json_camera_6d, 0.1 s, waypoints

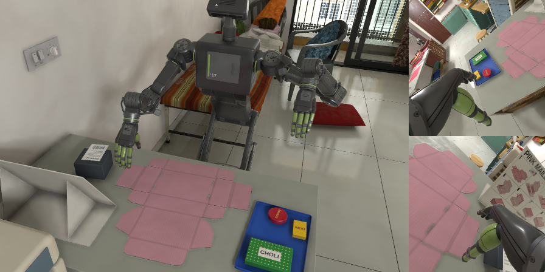R -285 80 1360, 0 78 62, -23 60 -76, 96, tips 15 -12 123, 21 106 124, 4 106 125, -13 107 122, -28 104 102. L 343 -39 1271, -3 83 56, 30 -53 79, 96, tips 15 12 123, 21 -106 124, 4 -106 125, -13 -107 122, -28 -104 102. Base. Camera 1703, 3 -84 -55
{"right": {"position": [-0.285, 0.080, 1.360], "rotation": [0.972, 0.145, -0.182, -0.233, 0.602, -0.763], "gripper": 0.096, "thumb": [0.015, -0.012, 0.123], "index": [0.021, 0.106, 0.124], "middle": [0.004, 0.106, 0.125], "ring": [-0.013, 0.107, 0.122], "little": [-0.028, 0.104, 0.102]}, "left": {"position": [0.343, -0.039, 1.271], "rotation": [-0.953, -0.191, 0.237, 0.303, -0.530, 0.792], "gripper": 0.096, "thumb": [0.015, 0.012, 0.123], "index": [0.021, -0.106, 0.124], "middle": [0.004, -0.106, 0.125], "ring": [-0.013, -0.107, 0.122], "little": [-0.028, -0.104, 0.102]}, "base": [0.000, 0.000, 0.000]}

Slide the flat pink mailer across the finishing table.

{"right": {"position": [-0.291, 0.103, 1.351], "rotation": [0.973, 0.141, -0.181, -0.230, 0.600, -0.766], "gripper": 0.096, "thumb": [0.015, -0.012, 0.123], "index": [0.021, 0.106, 0.124], "middle": [0.004, 0.106, 0.125], "ring": [-0.013, 0.107, 0.122], "little": [-0.028, 0.104, 0.102]}, "left": {"position": [0.261, 0.039, 1.275], "rotation": [-0.950, -0.193, 0.247, 0.312, -0.514, 0.799], "gripper": 0.096, "thumb": [0.015, 0.012, 0.123], "index": [0.021, -0.106, 0.124], "middle": [0.004, -0.106, 0.125], "ring": [-0.013, -0.107, 0.122], "little": [-0.028, -0.104, 0.102]}, "base": [0.000, 0.000, 0.000]}
